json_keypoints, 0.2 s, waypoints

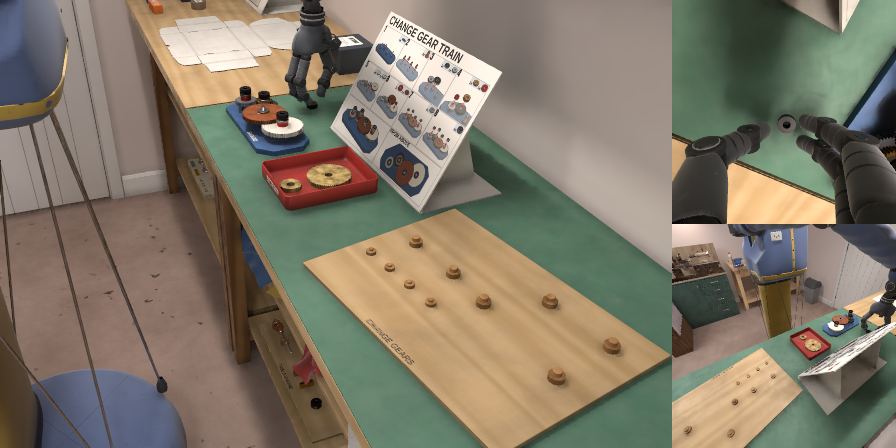R 708 323 901, 0 1 -100, -86 -51 0, 35, tips 0 -29 177, 15 28 178, -15 28 178. Base. Camera 317 -1288 1571, 23 81 -54, 96 -27 1
{"arm": {"points": [708.1, 321.6, 1020.6, 731.2, 336.7, 900.7, 683.9, 308.8, 900.6], "thumb": [0.0, -29.2, 176.7], "index": [15.2, 28.3, 178.3], "middle": [-15.2, 28.1, 178.1]}, "base": [0.0, 0.0, 0.000]}

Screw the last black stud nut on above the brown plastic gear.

{"arm": {"points": [708.9, 319.8, 1008.6, 731.8, 334.6, 888.6, 684.7, 307.5, 888.6], "thumb": [0.0, -29.1, 176.7], "index": [15.2, 28.2, 178.3], "middle": [-15.2, 28.2, 178.1]}}
